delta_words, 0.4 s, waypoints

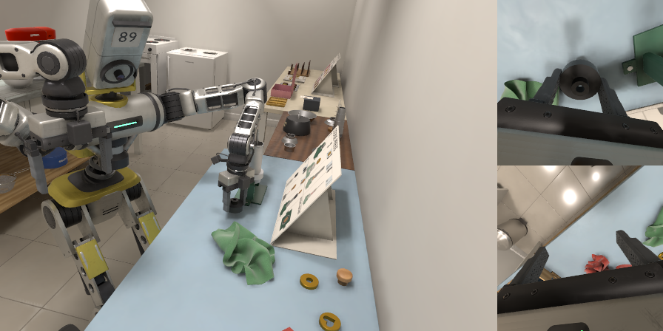R -293 318 566, 0 100 0, 62 0 78, 110. L 8 588 939, 0 100 0, 73 0 69, 58. Base. Camera 633, 4 43 90, 100 -9 0

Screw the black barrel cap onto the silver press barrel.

R right 0 L right 13 up 89 away 33 ccw 31 close 10 B500500500
